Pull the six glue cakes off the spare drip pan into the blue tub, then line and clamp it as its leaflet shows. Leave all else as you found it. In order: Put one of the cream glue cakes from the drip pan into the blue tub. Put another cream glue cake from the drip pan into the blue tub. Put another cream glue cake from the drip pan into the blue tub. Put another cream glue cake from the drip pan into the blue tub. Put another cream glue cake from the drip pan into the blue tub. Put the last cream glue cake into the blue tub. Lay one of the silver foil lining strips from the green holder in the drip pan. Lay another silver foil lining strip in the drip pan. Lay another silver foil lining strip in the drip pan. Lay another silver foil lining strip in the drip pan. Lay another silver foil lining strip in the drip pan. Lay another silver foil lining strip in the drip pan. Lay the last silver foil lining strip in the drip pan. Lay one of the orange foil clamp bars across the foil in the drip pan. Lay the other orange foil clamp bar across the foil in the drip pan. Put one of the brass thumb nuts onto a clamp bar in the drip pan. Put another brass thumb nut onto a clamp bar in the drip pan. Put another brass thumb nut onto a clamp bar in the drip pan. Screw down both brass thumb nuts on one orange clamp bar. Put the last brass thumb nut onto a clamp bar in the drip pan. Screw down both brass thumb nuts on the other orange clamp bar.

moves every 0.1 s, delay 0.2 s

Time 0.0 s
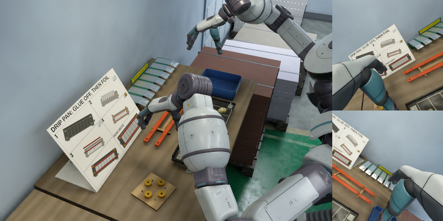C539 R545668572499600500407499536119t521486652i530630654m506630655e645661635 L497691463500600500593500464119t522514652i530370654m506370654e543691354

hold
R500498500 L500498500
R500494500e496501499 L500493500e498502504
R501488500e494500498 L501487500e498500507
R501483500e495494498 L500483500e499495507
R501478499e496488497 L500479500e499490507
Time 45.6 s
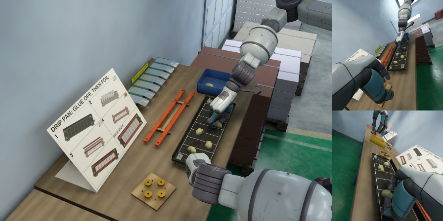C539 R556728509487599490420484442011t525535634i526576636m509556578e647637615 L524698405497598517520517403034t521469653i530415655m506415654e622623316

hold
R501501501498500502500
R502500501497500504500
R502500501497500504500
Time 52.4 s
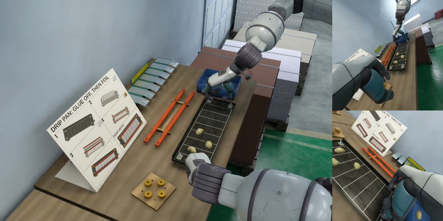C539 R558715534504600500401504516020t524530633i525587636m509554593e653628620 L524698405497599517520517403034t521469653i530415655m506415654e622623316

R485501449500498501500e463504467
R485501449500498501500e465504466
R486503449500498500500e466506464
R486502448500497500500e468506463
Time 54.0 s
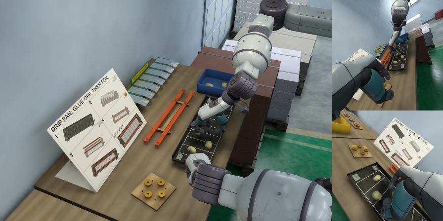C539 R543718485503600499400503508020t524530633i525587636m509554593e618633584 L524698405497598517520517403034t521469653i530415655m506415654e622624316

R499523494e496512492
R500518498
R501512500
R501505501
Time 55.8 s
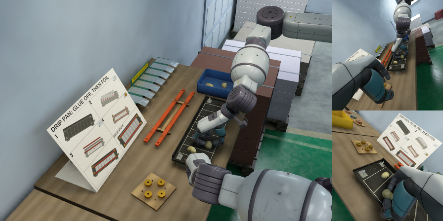C539 R543729480503600499400503508014t524530634i527576634m509554593e615641579 L524698405497598517520517403034t521469653i530415655m506415654e622624316

Rt501515495i502489495m500499496
Rt501518493i503484492
Rm500500496
Rt502518493i504481491m500500496
Rt502518492m500500496
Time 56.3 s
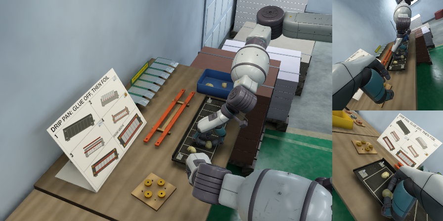C539 R543729480503600499400503508011t524534633i526577635m509554589e615641579 L524698405497598517520517403034t521469653i530415655m506415654e622624316

Rm500500496
hold
Rm500500496
R502504498501499501500t499515493i499484492m500500496
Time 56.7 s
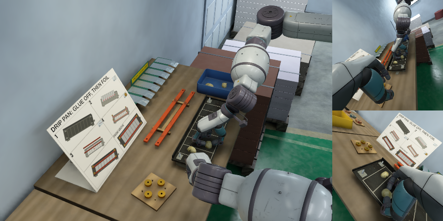C539 R543729480503600499400503508010t526534634i530577635m509554584e615641579 L524698406497599517520517403034t521469653i530415655m506415654e621623316

R504502498501499503500t499512495i498486494m500501497
R505502498501499505500t499510496i499488495m500501498
R507502499501499506500t501508497i501488495m500502499
R507502500500499506500t502507497i502489495
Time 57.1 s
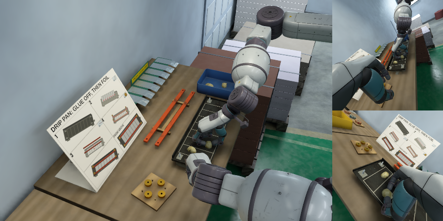C539 R543729480500600500400500508010t524535633i527577636m509554580e615642579 L524698405497598517520517403034t521469653i530415655m506415654e622624316

R507501500500500505500t502505498i502489495
R507501500501500504500t502504498e500500501
Rt501503499
Rt500502499i501489494
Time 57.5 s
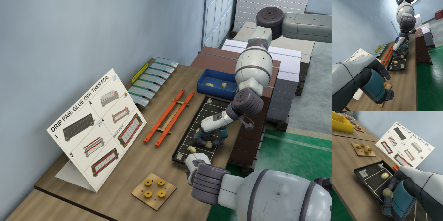C539 R544729480491600500401492508010t524537633i526579637m509556579e616643581 L524698405497598517520517403034t521469653i530415655m506415654e622623316

hold
hold
R506500500500500502500t501501500
R507500500500500504500
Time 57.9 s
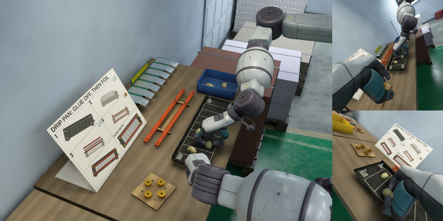C539 R544729480490599501401490507010t524538632i526580637m509556579e616643580 L524698405497598517520517403034t521469653i530415655m506415654e622623316

R506500500500500504500t501500500
hold
hold
hold
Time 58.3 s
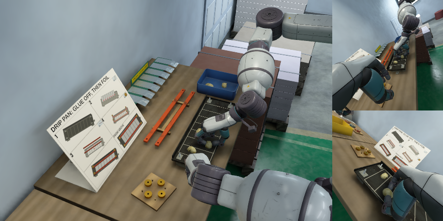C539 R544729480485599501401485507010t525538632i526581637m509556579e616644581 L524698405497598517520517403034t521469653i530415655m506415654e622623316

R506500500500500502500
R507499500500500504500
R507499499500500504500t500502499i502489495
hold
Ri502488495
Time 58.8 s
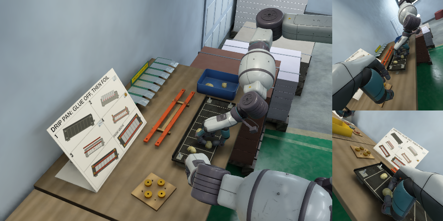C539 R544729480482598501402482508010t525538632i526581637m509556579e617645581 L524698405497598517520517403034t521469653i530415655m506415654e622623316

hold
hold
R506499499500500503500
R507498499500500505500
R507499499500499504500
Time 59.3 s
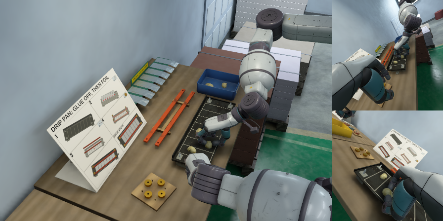C539 R544729480481598501402481508009t525539631i525581637m509556579e617645581 L524698405497598517520517403034t521469653i530415655m506415654e622623316

hold
hold
hold
R505498499e499496499
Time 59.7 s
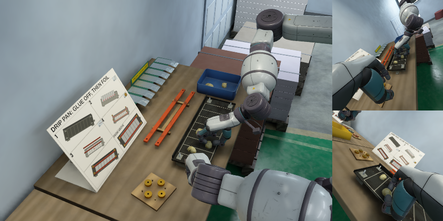C539 R545728480476597501403476507008t525540631i525581638m509556579e617646582 L524698405497598517520517403034t521469653i530415655m506415654e622623316

R505494499e499493500
R505482499e500488501
R505473502e502483505
R505471517501501500500t500502500i501494498e509479517
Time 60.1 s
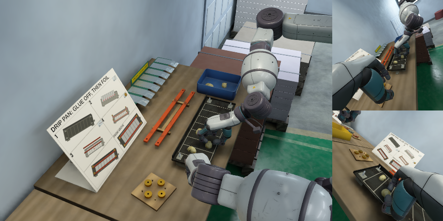C539 R545726480476597501403476507007t525540631i526578637m509556579e617645582 L524698405497598517520517403034t521469653i530415655m506415654e622623316

R505478533500501498500t500503500i501497500e518482529
R505487546499501497500t499498502i499503503m500498514e525484536
R504497535t499500502i499501503
R502500513500501499500t499504502i499498503
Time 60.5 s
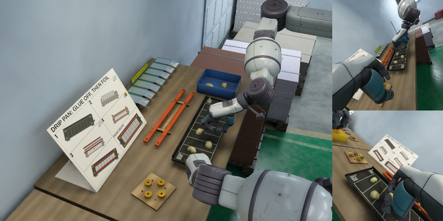C539 R548715489477597501403477508000t525542631i528568632m509556579e621637589 L524698405497598517520518404034t521469653i530415655m506415654e622623316

R500500500t500506501
Rt500506500i501496500
Rt500505500
Rt500504500
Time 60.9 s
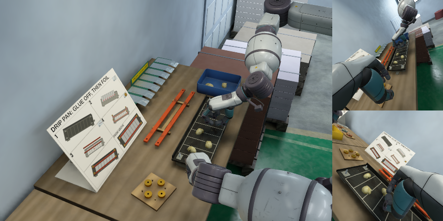C539 R549715495479598501403479509000t524545633i527567636m509554593e626635596 L524698405497598517520517403034t521469653i530415655m506415654e622623316

Rt500502500i500502500
R496501494500500496500t500497500i499506500
R490503484499499489500t500493500i499509500
R487504477499498484500t500490500i498511500e482490476
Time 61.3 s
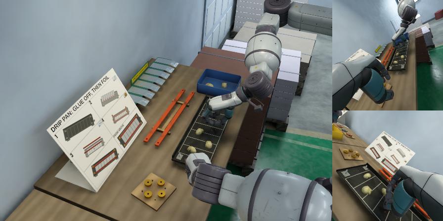C539 R548715495480598502403480509000t524548634i528567636m509554593e626635596 L524698406497599517520517403034t521469653i530415655m506415654e622623316

R486505476499498483500t500489500i498511500e480489472
R489502482499499488500t500489499i498511499
R496500492t500491500i499508499
hold
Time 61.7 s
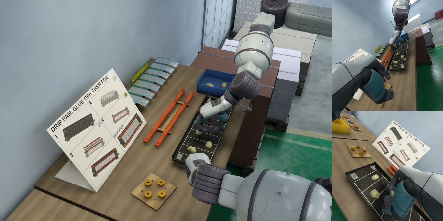C539 R544717486501600500400501507010t524537633i526580636m509554593e619632586 L524698405497599517520517403034t521469653i530415655m506415654e622623316

hold
hold
hold
hold
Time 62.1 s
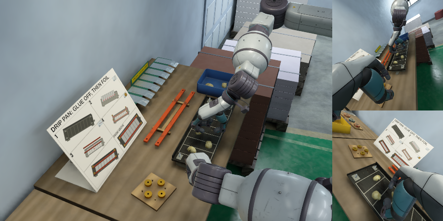C539 R544717485503600499400503507020t524530633i525586635m509554593e617631584 L524698406497599517520517403034t521469653i530415655m506415654e621623316

hold
hold
R500502499
R499512491
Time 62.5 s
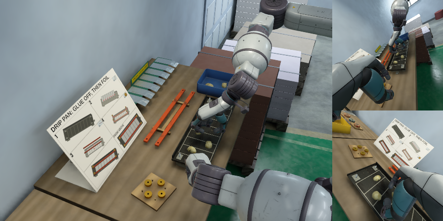C539 R543717485503600499400503507020t524530633i525586635m509554593e617631584 L524698405497598517520517403034t521469653i530415655m506415654e622623316

R498522483
R499526485e492515485
R499524493
R500518498
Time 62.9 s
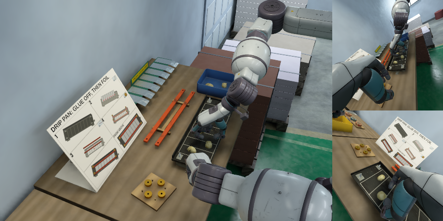C539 R543723480504600499400504507020t524530633i525586635m509554593e615635581 L524698405497599517520517403034t521469653i530415655m506415654e622623316

R501513500
hold
hold
Rt500504500i500498502
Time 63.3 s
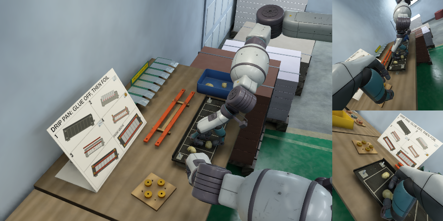C539 R543730479503600499400503507020t524530633i525586634m509554593e614640578 L524698405497598517520517403034t521469653i530415655m506415654e621623316

Rt500505500i500497502
Ri500497502
Rt500499499i500496501
Rt500498499i500496501
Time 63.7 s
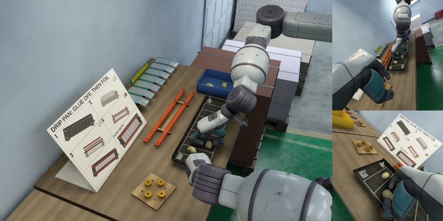C539 R543729479502600499400503507017t524532634i526584634m509554593e614640578 L524698405497598517520517403034t521469653i530415655m506415654e621623316

hold
Ri500497501
Ri500497501
hold
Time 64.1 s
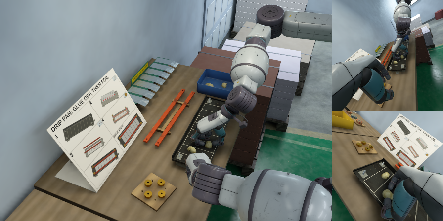C539 R543730479503600499400503507016t524530633i526580634m509554593e614640578 L524698405497598517520517403034t521469653i530415655m506415654e622623316

Ri500497501
Ri500497501
hold
Ri500497501
Ri500497501
Ri500497501
Rt500504500i500498500
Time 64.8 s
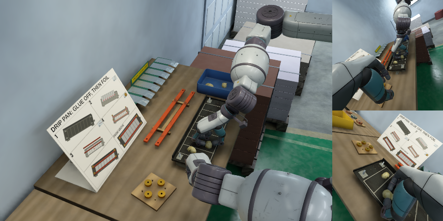C539 R542730479502600499400503507014t524530633i527576634m509554593e614640578 L524698405497598517520517403034t521469653i530415655m506415654e622623316

Rt501511497i502492497m500500497
Rt502518494i503486493m500499496
Rt502518492i503483491
Rt501519492i503480491m500500496
Ri503481491m500500496
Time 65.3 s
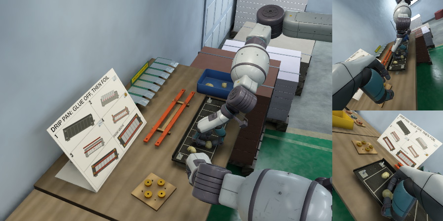C539 R543729480503600499400503507011t525534634i527576635m509554590e615640578 L524698405497598517520517403034t521469653i530415655m506415654e622623316

Rm500500496
Ri504481490m500500496
R502504501501500500500t502516492i504483491m500500496
R505502500501500503500t502514493i503484492m500500496
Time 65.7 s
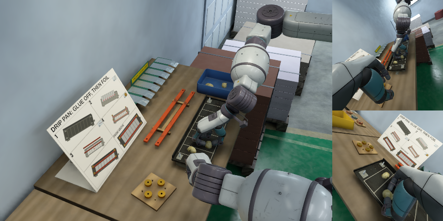C539 R543729479503600499400503507011t524534634i526576635m509553585e614640578 L524698405497598517520517403034t521469653i530415655m506415654e622623316

R507501499501500505500t500513494i500485493m500501497
R508501499500499506500t500511495i500486494m500501498
R509501500500499506500t501509495m500502498
R509500500501500506500t502509496i503486493e501501502
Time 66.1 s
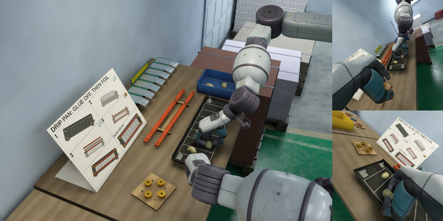C539 R543729479497600500400497507010t524535633i526578636m509554580e615640579 L524698405497598517520517403034t521469653i530415655m506415654e621623316

R508501500501500504500t501507497
R507501499500500502500t501507497
hold
hold
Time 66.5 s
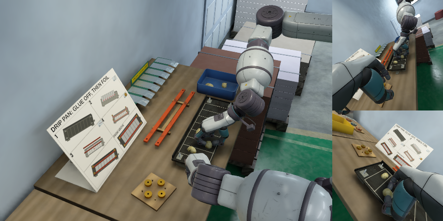C539 R544729479490599501401490507010t525538632i527580638m509556579e616641580 L524698405497598517520517403034t521469653i530415655m506415654e622623316

R507500500500500502500t501505498
R508500500500500504500
hold
Rt500507497i501486493
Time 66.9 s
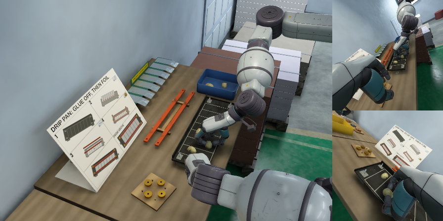C539 R544729479487599501401487507009t525538632i527580638m509556579e616642580 L524698405497598517520517403034t521469653i530415655m506415654e622623316

Ri501488494
Rt500506497i501492496
Rt499503498i501494498
Rt499504497i501493497
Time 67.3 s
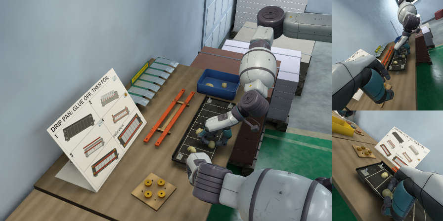C539 R546729479486599501401486507011t525535633i526577636m509556579e616643581 L525698405497598517520517403034t521469653i530415655m506415654e622623316

R500499500t500505498
R500496500t500505497i502492496
R499488500t500503498i501495498
R499476500t499502498e500483502
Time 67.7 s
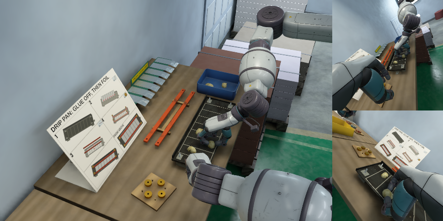C539 R546728479486599501401486507011t525535633i526577636m509556579e616642581 L524698405497598517520517403034t521469653i530415655m506415654e622623316

R501470509m500500501e504477509
R504472524t499503498e513477522
R506483539500501499500e521484532
R507492549500502498500m500500501e527488537
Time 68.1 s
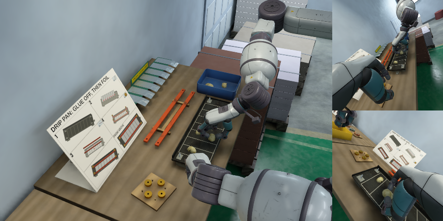C539 R546718482485599501401485507011t525535633i526577637m509556579e617636583 L524698405497598517520517404034t521469653i530415655m506415654e622623316

R507499554500503496500e530492538
R507500555499503496500t500502498e532493537
R507500554499503497500t500503498e534493536
R507500554500503497500t500502498i501496498e534493533
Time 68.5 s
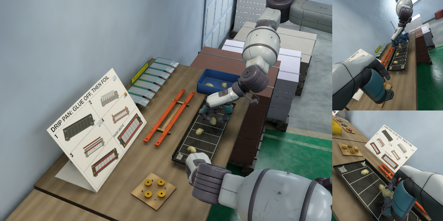C539 R549715503489599501401489510011t524535633i526577637m509556580e628631598 L524698406497598517520517403034t521469653i530415655m506415654e622623316

R507499554500503497500t500503498i501495498e535492530
R508501554500503496500e535493528
R507500554500503497500t499502498e536492527
R507501555499503497500e536494524
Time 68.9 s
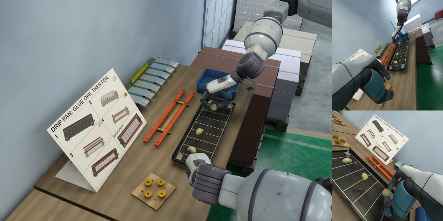C539 R553715527493600500401493514011t525535633i526578637m509556580e643628613 L524698405497598517520518404034t521469653i530415655m506415654e622623316

R507499555499503497500t500503498e536493522
R507500554500503496500t500502498e533493519
R507501554500503496500t500503498m500500499e534495518
R507498554500503497500t500504498i501494498e534495516
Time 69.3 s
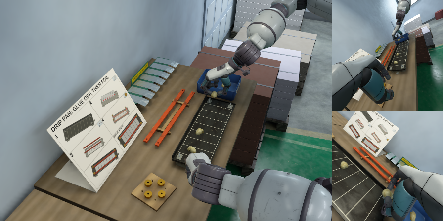C539 R557715551497600500402497519011t524535633i526578637m509556580e659625623 L524698405497598517520517404034t521469653i530415655m506415654e622623316

R507500553500503497500t500505498e530495513
R508504552500503497500t500506497i501493497m500500499e527497511
R505510542500502498500i501492497e520502508
R503524523e507510503
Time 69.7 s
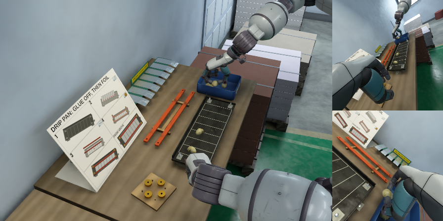C539 R561716574502600499403502523011t525535633i527578637m509556579e673623630 L524698405497598517520517404034t521469653i530415655m506415654e622623316

R501535509e498516500
R499534502e495517499
R500525499t500504498i501494498e496513499
R501512499t500503498i501495498
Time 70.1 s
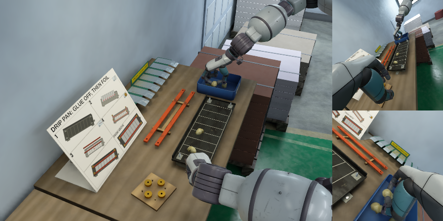C539 R562726583504600499403504524011t525536633i526578637m509556579e678626632 L524698405497598517520517403034t521469653i530415655m506415654e622623316

Rt500502498m500500501
hold
Rm500499502
Rt500501499i500498499m500500501
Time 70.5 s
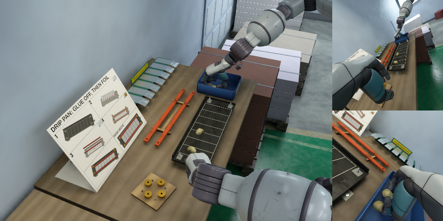C539 R562731583503600499403503524011t525536633i526578637m509556579e677630632 L524698405497598517520517403034t521469653i530415655m506415654e621623316

Rt500500501i500499500m500500499
Rt500499500i500501500
Rt500499500
Rt500497500i500504500m500499503
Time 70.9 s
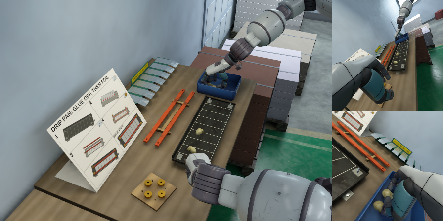C539 R562731583503600499403503524011t525535633i526578637m509556580e677630632 L524698405497598517520517403034t521469653i530415655m506415654e622623316

Rt500495500i499506499m500500507
Rt500497500m500500507
Rt500499500m500500508
Rt500502500i500501499m500500507
